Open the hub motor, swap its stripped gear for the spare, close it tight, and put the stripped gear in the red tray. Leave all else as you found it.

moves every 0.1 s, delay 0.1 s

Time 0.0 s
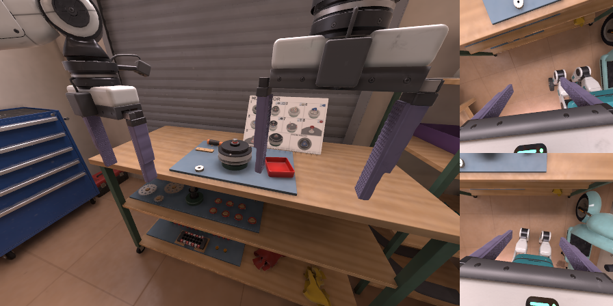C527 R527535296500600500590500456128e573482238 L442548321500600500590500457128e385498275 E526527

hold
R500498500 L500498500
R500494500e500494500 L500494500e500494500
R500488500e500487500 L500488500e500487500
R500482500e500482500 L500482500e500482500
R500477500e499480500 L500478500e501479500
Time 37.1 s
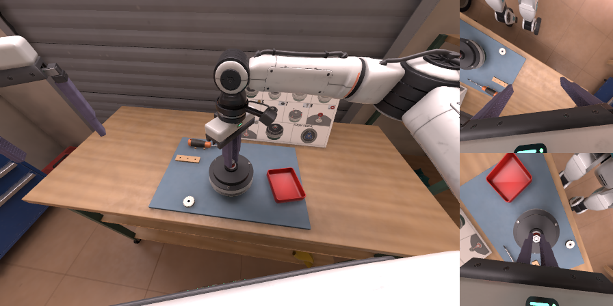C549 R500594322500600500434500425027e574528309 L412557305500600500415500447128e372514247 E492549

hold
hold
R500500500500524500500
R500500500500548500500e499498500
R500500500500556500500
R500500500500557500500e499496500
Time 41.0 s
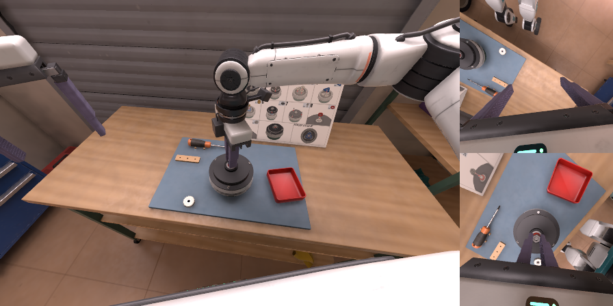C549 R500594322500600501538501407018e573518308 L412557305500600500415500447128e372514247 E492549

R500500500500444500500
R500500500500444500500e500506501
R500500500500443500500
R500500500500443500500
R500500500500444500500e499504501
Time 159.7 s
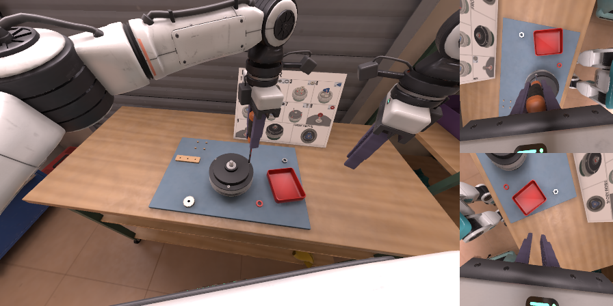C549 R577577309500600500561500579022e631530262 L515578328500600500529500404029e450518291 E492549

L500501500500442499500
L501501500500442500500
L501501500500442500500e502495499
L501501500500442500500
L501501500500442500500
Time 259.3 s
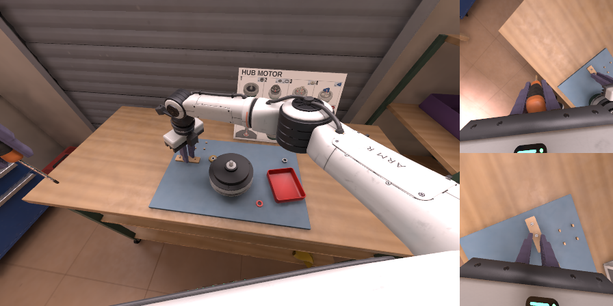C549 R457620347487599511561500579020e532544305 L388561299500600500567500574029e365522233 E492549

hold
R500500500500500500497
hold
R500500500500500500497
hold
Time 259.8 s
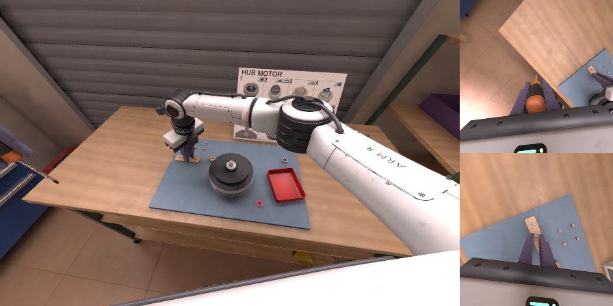C549 R457620347487599511561500579014e532544305 L388561299500600500567500574029e365522233 E492549

R500500499500500500497
hold
hold
hold
hold
R500490500
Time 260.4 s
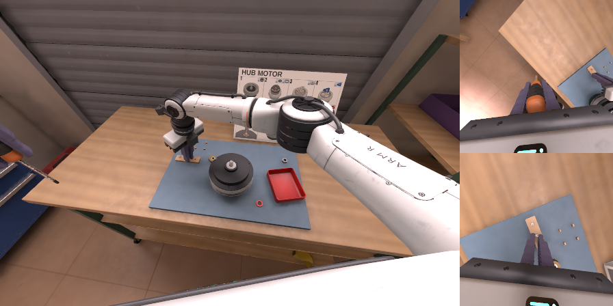C549 R457620347487599511561500579008e532544305 L388561299500600500567500574029e365522233 E492549

R500481500500501500500
R501475500500504500500
R503470498499508500500e504482503
R509462491499515500500e512475505 Le500501500
R516457483499521499500e520472506
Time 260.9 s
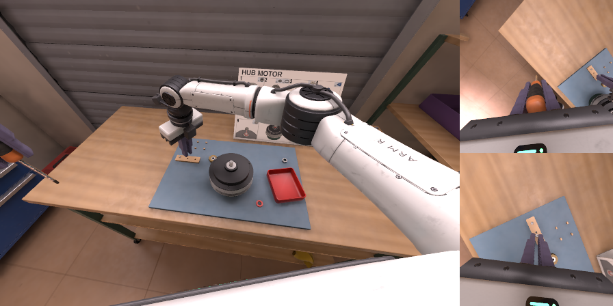C549 R458610346487599511566500575008e534538306 L388561299500600500567500574029e365522233 E492549

R526463473499523499500e530475507
R533473465498524499500e537479506
R538484460498524499500
R539492458499524499500
R540499457500524499500
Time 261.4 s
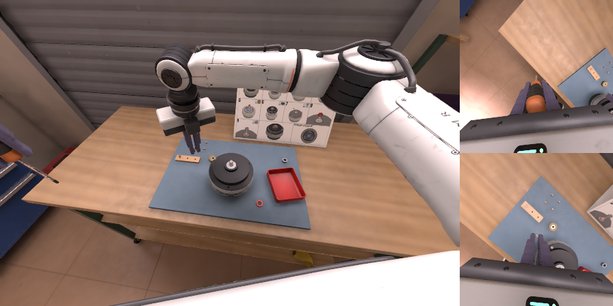C549 R472592331493599514591500541008e551525310 L388561299500600500567500574029e365522233 E492549

R540503457500524499500
R540506457499524500500e527495498
R538510460499523500500
R527517471500517499500
R514521484500510499500
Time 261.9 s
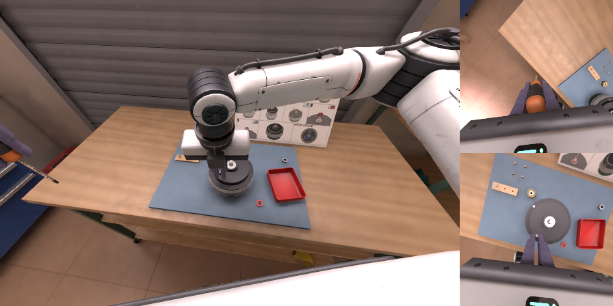C549 R494593308500598518600501496008e568522309 L388561299500600500567500574029e365522233 E492549

R505515494499505500500
hold
hold
R500500499
hold
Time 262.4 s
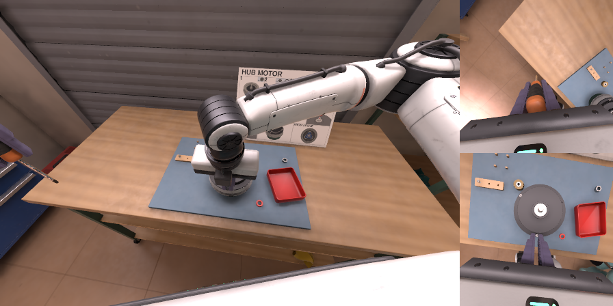C549 R498599304502598517599500487008e569525310 L388561299500600500567500574029e365522233 E492549

hold
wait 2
R500504500
R500508501
R501506501
hold
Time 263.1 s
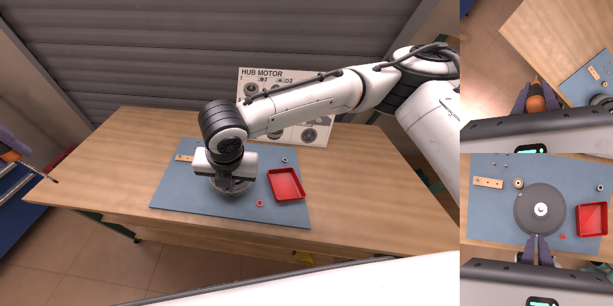C549 R498601304502599517599500487008e569526310 L388561299500600500567500574029e365522233 E492549

hold
hold
R499502500
R500504500
R500503500
R500501500
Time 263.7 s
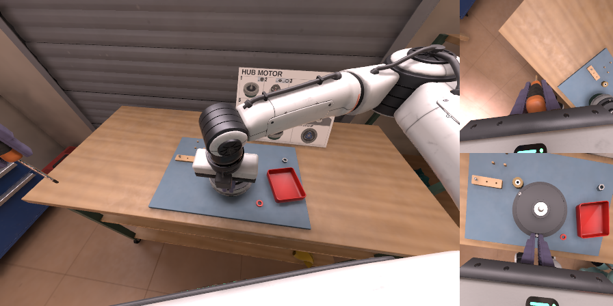C549 R498602304502598517599500487008e569527310 L388561299500600500567500574029e365522233 E492549

hold
hold
R500502500
R500503500
R500503500
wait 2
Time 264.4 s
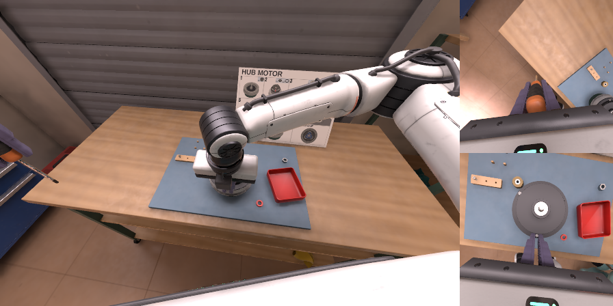C549 R498603304502598517599500487009e569527310 L388561299500600500567500574029e365522233 E492549

R500501500500500500511
hold
hold
hold
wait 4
R500487500
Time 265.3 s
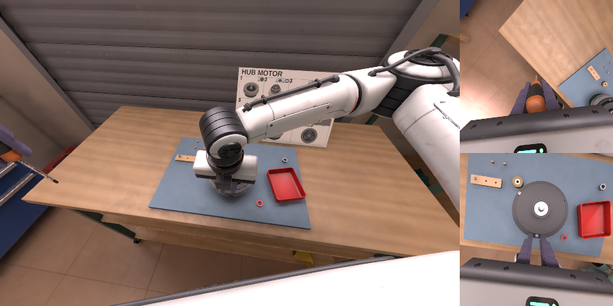C549 R498604304502598517599500487019e569527310 L388561299500600500567500574029e365522233 E492549

R498476501500499500500
R488477511500492500500
R476484523499484501500
R466491532499479501500e482496501
R461496536501476502500
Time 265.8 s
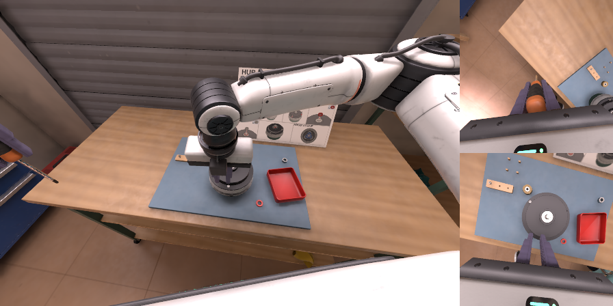C549 R490594311498599516600501504020e564523310 L388561299500600500567500574029e365522233 E492549

R458498538502474502500
R458499539502474502500
R458502539502475503500
R459506538503475503500
R460512537504474503500
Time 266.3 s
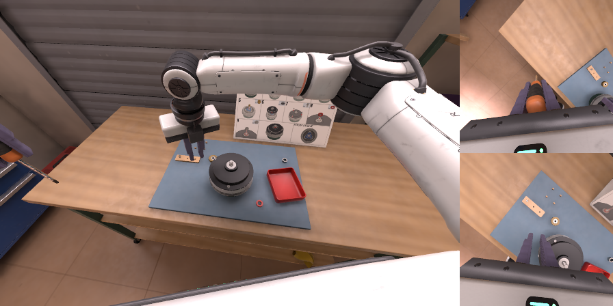C549 R470594330489598514589504545020e552527310 L388561299500600500567500574029e365522233 E492549

R461519536505474503500
R467531530506475503500
R475539523506477503500e477522493
R485537514505481503500
R493529506505486502500
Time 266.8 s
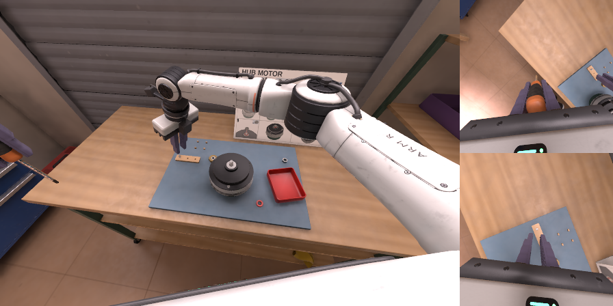C549 R451607347478597513558502582020e534537306 L388561299500600500567500574029e365522233 E492549

R497517502503492501500
hold
R500501500
hold
hold
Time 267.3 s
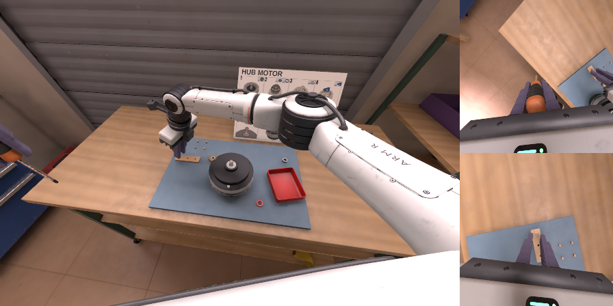C549 R449615348474596513546500589019e533542306 L388561299500600500567500574029e365522233 E492549

hold
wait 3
R500507499
R500513499
R500512500
R500508500
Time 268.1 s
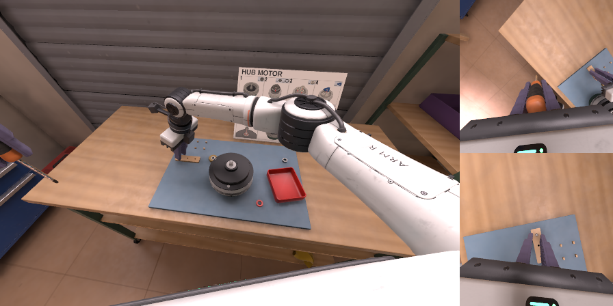C549 R449618348474596513546500589019e533544305 L388561299500600500567500574029e365522233 E492549

R500504500
hold
R500500500500500501497
hold
hold
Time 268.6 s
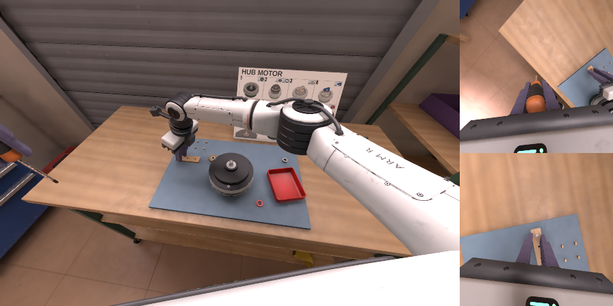C549 R449620348474596513546500589020e533545305 L388561299500600500567500574029e365522233 E492549

hold
hold
R500500500500500500497
hold
R500500500500500500497
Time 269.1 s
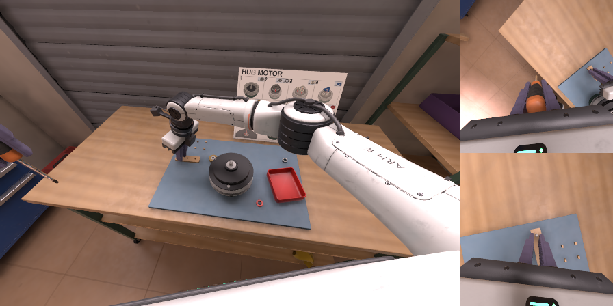C549 R449620348474596513546500589014e533545305 L388561299500600500567500574029e365522233 E492549

hold
R500500500500500500497
hold
hold
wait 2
R500491500
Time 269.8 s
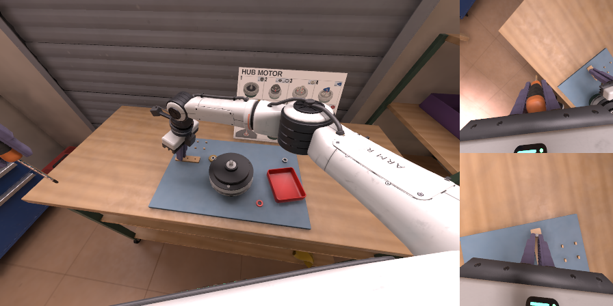C549 R449620348474596513546500589008e533545305 L388561299500600500567500574029e365522233 E492549

R500482500
R501476500500498499500
R503472498500494499500
R511464496500490499500
R523459493500486499500e526477508 Le500499500
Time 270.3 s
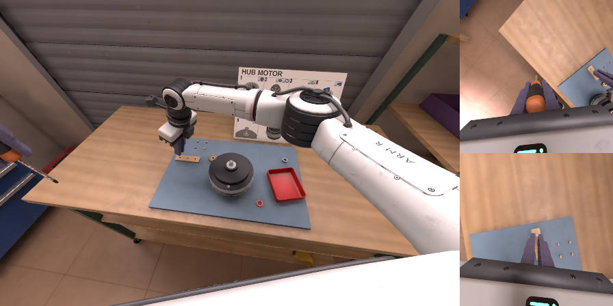C549 R450610348474596513542500591008e535540306 L388561299500600500567500574029e365522233 E492549

R535463490499483499500e539480510
R545472487499483499500e547486508
R551483485499483499500e552492505
R554491484499482499500
R556495484499482499500
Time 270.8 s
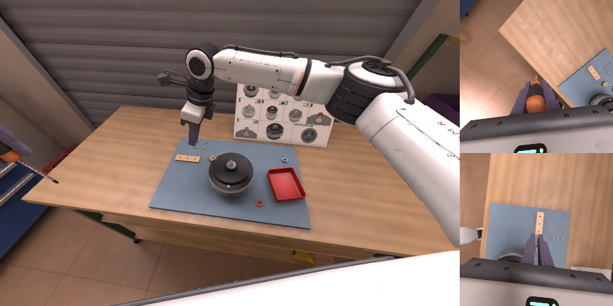C549 R470592342473596505514499599008e558531311 L388561299500600500567500574029e365522233 E492549

R556500484499483499500
R556502484498483500500
R555504484498482501500e550506485
R555507484499482501500e547504482
R551510485499484500500
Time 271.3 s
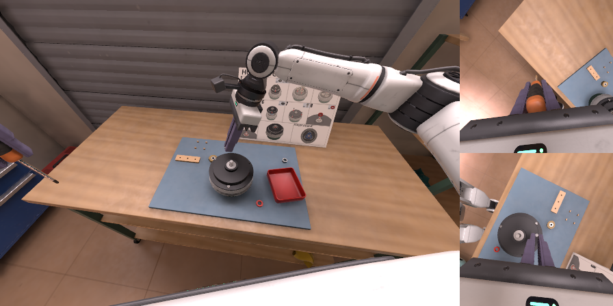C549 R500592334472596495480499598008e587534306 L388561299500600500567500574029e365522233 E492549

R536517489499488500500
R520520494499493500500
R508514498499497500500
R502505500
R500501500500500499500
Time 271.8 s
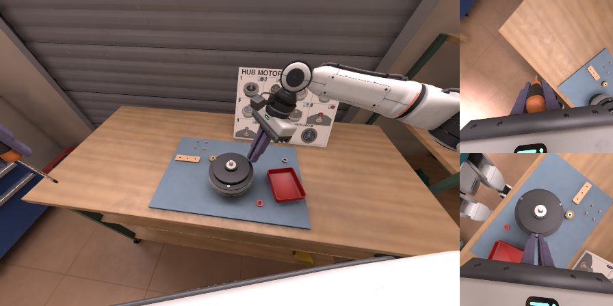C549 R517599329472595489462500593008e601538299 L388561299500600500567500574029e365522233 E492549

hold
R500500500
hold
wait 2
R500504501
R500507501
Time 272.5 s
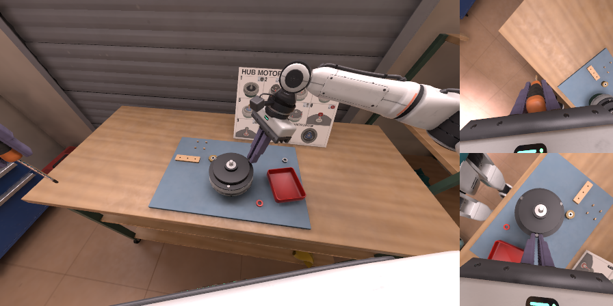C549 R517599329473596489462500593008e600538299 L388561299500600500567500574029e365522233 E492549

R500505500
R500502500
hold
hold
R500502500
R500504500
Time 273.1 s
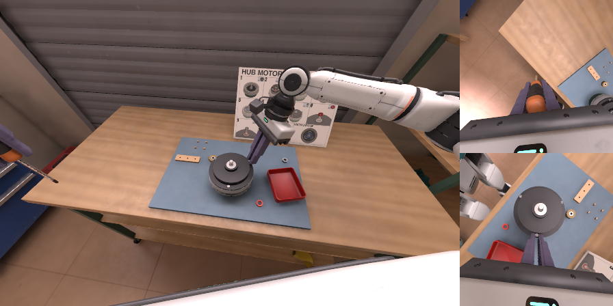C549 R517601329473596489462500593008e600539299 L388561299500600500567500574029e365522233 E492549

hold
R500501500
hold
hold
R500502500
R500504500
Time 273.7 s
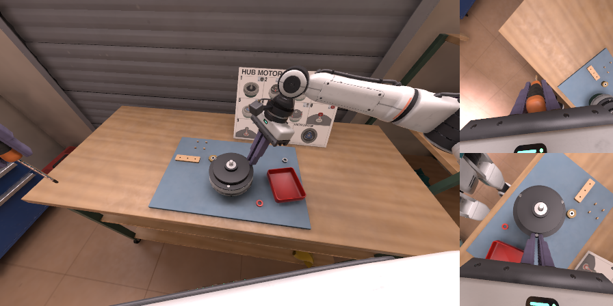C549 R517602329473596489462500593008e600539299 L388561299500600500567500574029e365522233 E492549

hold
hold
R500500500500500500512
hold
hold
hold
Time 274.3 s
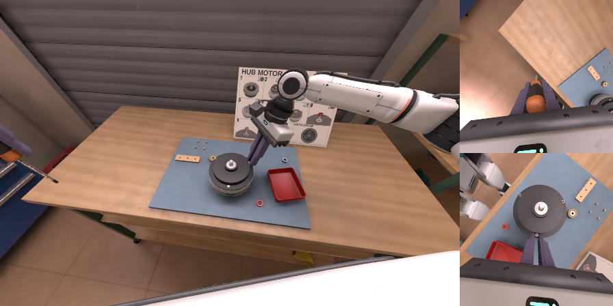C549 R517603329473596489462500592019e600540299 L388561299500600500567500574029e365522233 E492549

hold
hold
R500488500 L517501506500495500500
R503476499 L536502512500490500500
R517474495501501498500 L549503516500487500500e511487528
R532477490501503495500 L555504518500485500500e514486532
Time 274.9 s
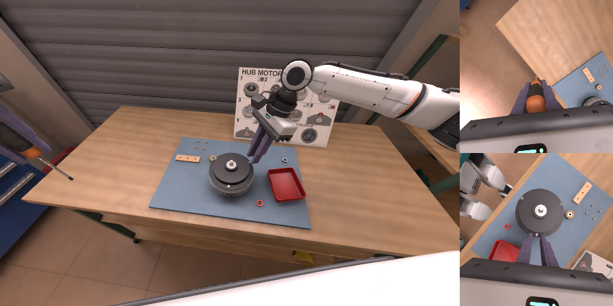C549 R518597328474596489462500593020e601538299 L398562302500600500559500581029e367520237 E492549

R543480486501504494500 L558504518500484500500e518487536
R549483484501504493500 L558505519501484499500e521489536
R551484483502504493500 L558504519501484499500e525489536
R551484483502504493500 L558504519500484499500e529489537
R552485483501504493500 L557504519501483499500e533489536
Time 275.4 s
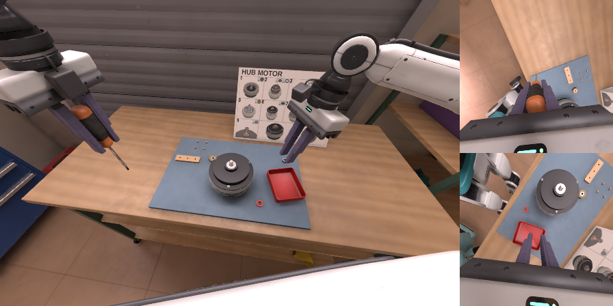C549 R543586320484599495470500595020e616532287 L430564313499600499532501595029e378513258 E492549

R552485483501504492500 L557505519501483499500e536491534
R551485482501504492500 L558505519501484499500e540493533
R549486483502503493500 L557505519501484499500e543494531
R540488487501503494500 L557505519501484499500e546495528
R529491491501502496500 L557506519501484500500e549496524
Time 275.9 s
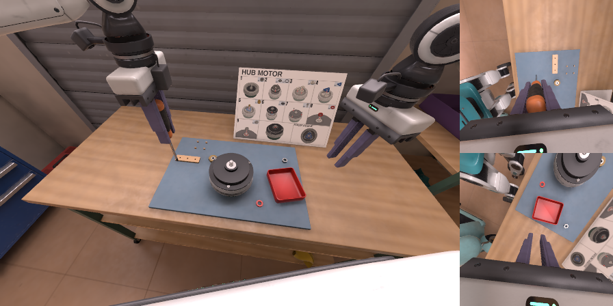C549 R571578311497600500477499597020e629530267 L462568323500600499501501600029e400508277 E492549

R515496495500501498500 L555508520501484500500
R505499498 L550509518501485499500
L533512512501490499500
L515515507501495499500
L504509503
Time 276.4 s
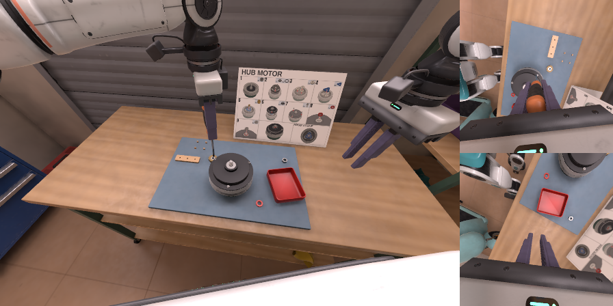C549 R577577309499600500478500598020e631530262 L487573331499600499476500597029e425509288 E492549

L501503501
hold
hold
L499499500
hold
hold
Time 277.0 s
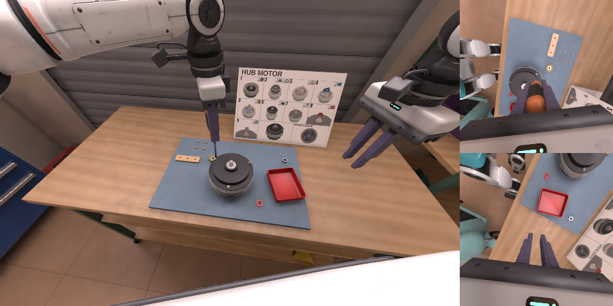C549 R577576309500600500478500598020e631530262 L487575332500600500475500597029e426511288 E492549

hold
L499502500
L499504500
L500504500
L500503500
L500503500
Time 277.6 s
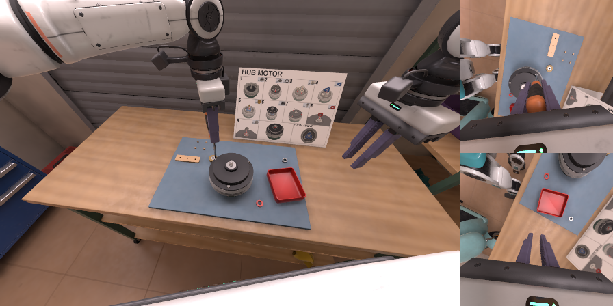C549 R577576309500600500478500598020e631530262 L487576332500600500475500597029e425511289 E492549

L500503500
L500502500
hold
hold
L500502500500524501500
L500502500500549501500e500504501
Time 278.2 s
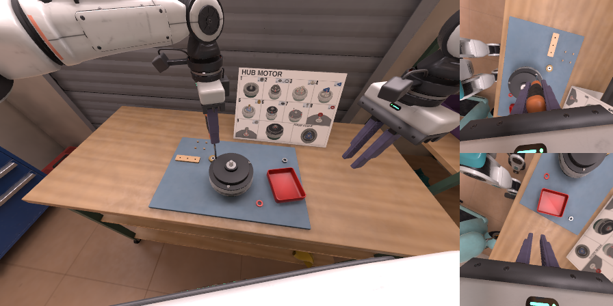C549 R577577309500600500478500598020e631530262 L487577332500600500480500598029e425512289 E492549

L500502500500557501500
L500501500500558500500
L499501500500558500500e498505501
L499501500500558500500
L500501500500558501500
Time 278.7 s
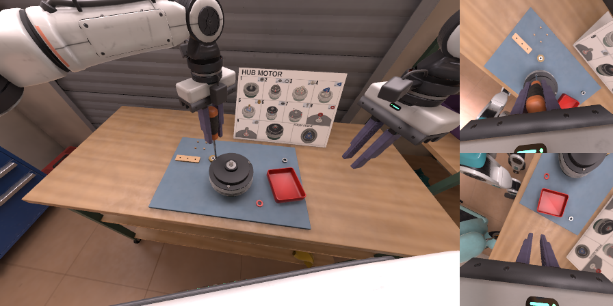C549 R577577309500600500478500598020e631530262 L487577331501600500585499553029e424515290 E492549

L500501500500557501500
L499501500500557501500e500504501
L499501500500558500500
L499501500500558500500
L500501500500554501500e501503501
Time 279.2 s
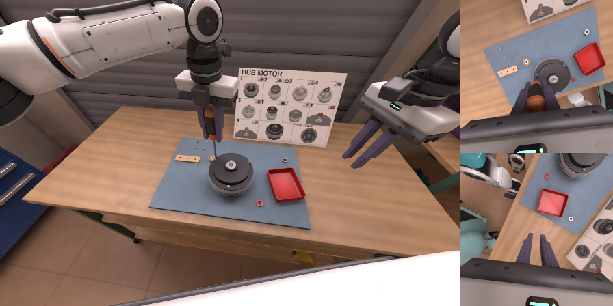C549 R577576309499600500478500598020e631530262 L487577331500600500591500458029e424518290 E492549

L500501500500533501500
L500501500500511500500
hold
hold
L500501500500524500500
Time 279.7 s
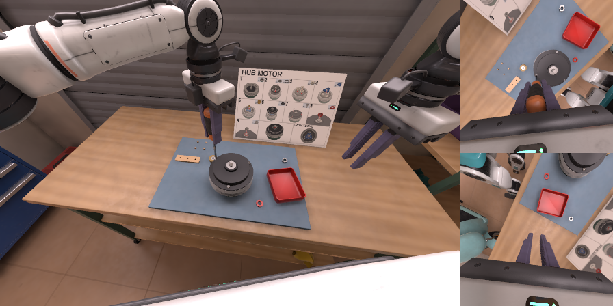C549 R577577309500600500478500598020e631530262 L487578331500600500566500425029e424519290 E492549

L500501501500549501500
L500501501500557501500e502503501
L500501501500557500500
L500501501500557500500
L500501501500558500500e501503501
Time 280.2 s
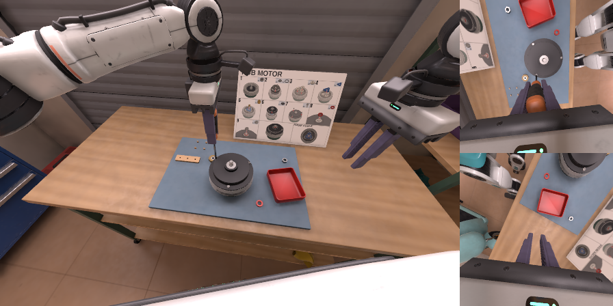C549 R577577309500600500478500598020e631530262 L487577332500600500481500402029e424521291 E492549

L501501500500558500500
L501501500500558500500
L501501500500558501500e501501500
L501501500500557500500
L500501500499557500500
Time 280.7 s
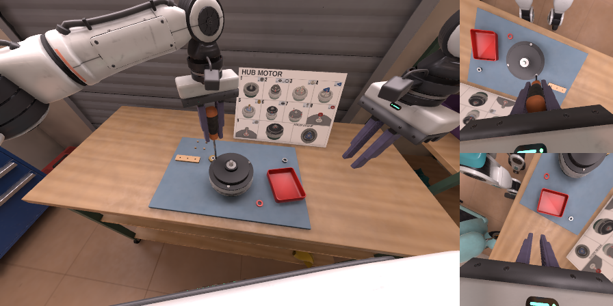C549 R577576309500600500478500598020e631530262 L487577332500600500403500474029e425522291 E492549

L500501500499554500500e502501501
L500501500500534500500
hold
L500501500
hold
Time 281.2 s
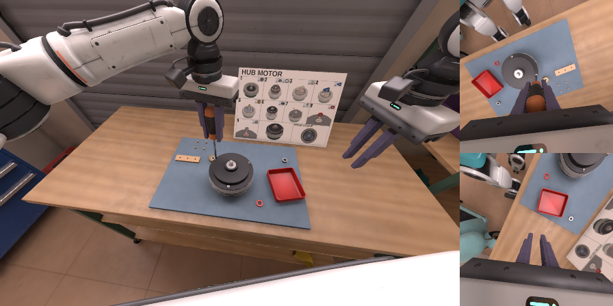C549 R577576309500600500478500598020e631530262 L487577332500600500407500536029e425523291 E492549

hold
L500499500
L500498500500496500500
L500498500500475500500
L500498500500453500500
L499499500500445500500e499496499
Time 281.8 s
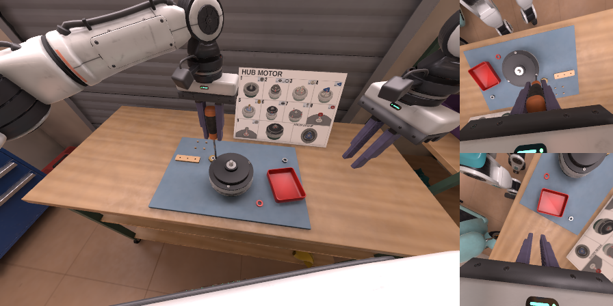C549 R577576309500600500478500598020e631530262 L487577332500600500400500510029e425523291 E492549

L499500500500443500500
L499499500500442500500
L500499500500443500500e498496498
L500500499500443500500
L500500499500442500500
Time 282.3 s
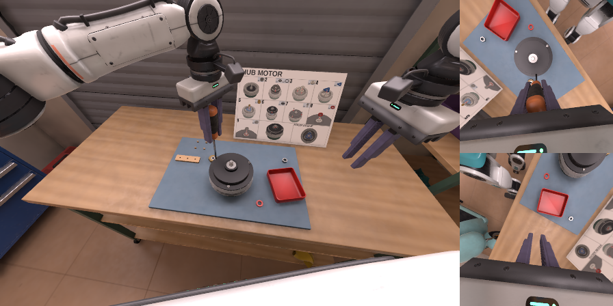C549 R577576309500600500478500598020e631530262 L487577332500600500446500416029e425521291 E492549

L500500499500442499500e500496500
L500500499500442499500
L500499499500443500500
L500500500500443500500e501494499
L501500500500442500500
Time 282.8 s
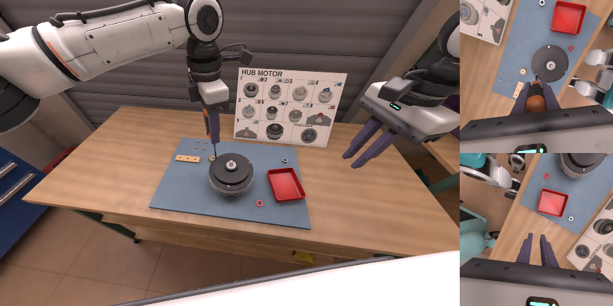C549 R577577309500600500478500598020e631530262 L487577331500600500551500414029e424520291 E492549

R500500500 L501499499500442499500
L500499499500442499500e499495499
L500500500500442500500
L501500500500443500500
L501500500500443499500e501494499
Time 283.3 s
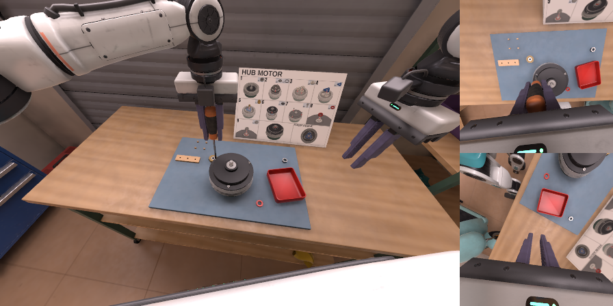C549 R577577309500600500478500598020e631530262 L487577331499600500600500508029e425517290 E492549

L500500500500442499500
L500499500500442499500
L501500501500442500500e501493498
L501501501500446500500
L500502500500467500500
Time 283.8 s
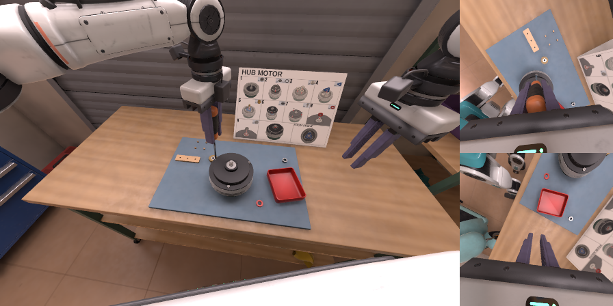C549 R577577309500600500478500598020e631530262 L487577331500600500538500593029e425514289 E492549

L500502500500493500500
L499501500500523500500
L499501499500547500500e498504501
L499501499500556500500
L500501500500557500500
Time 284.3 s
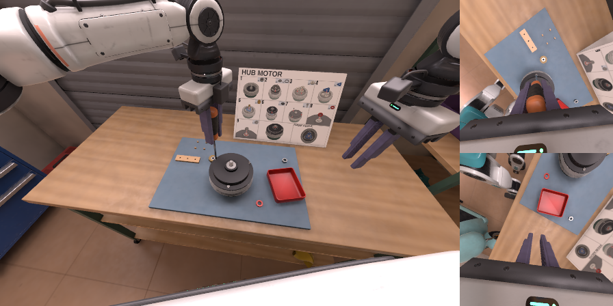C549 R577577309499600500478500598020e631530262 L487578331500600500563500578029e425514289 E492549

L500501500500558501500e501505501
L500501500500558501500
L499501500500558501500
L499501500500558500500e499503501
L499501500500557500500
